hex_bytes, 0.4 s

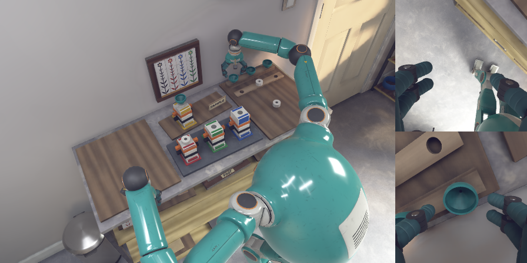R 109 1016 1233, -1 99 14, -100 0 -4, 64, tips 0 -41 145, 12 40 147, -12 40 147. L -231 936 422, 0 100 0, 40 0 92, 70, tips 0 45 145, 12 -43 147, -12 -43 147. Base. Camera 1117, -6 77 64, 100 8 0

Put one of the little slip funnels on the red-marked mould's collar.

7F27EF86D8008008007CD800800800800800800800800800800800800800800800702800800800800800800800800800800800800
